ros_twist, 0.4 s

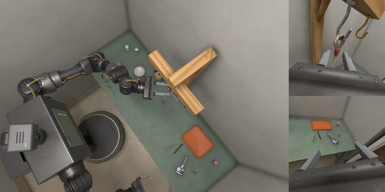R 324 -524 231, 81 -30 -50, -8 -91 41, 110. L 662 -106 532, 80 -59 -11, -59 -80 0, 38. Base. Camera 454 -224 1410, 10 17 -98, 85 -53 0

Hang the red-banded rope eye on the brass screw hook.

right_twist: {linear: {x: 0.000, y: 0.000, z: 0.000}, angular: {x: 0.00, y: 0.00, z: 0.00}}
right_gripper: {position: 0.110}
left_twist: {linear: {x: 0.034, y: -0.024, z: -0.004}, angular: {x: 0.00, y: 0.00, z: 0.01}}
left_gripper: {position: 0.038}
cmd_vel: {linear: {x: 0.000, y: 0.000}, angular: {z: 0.000}}
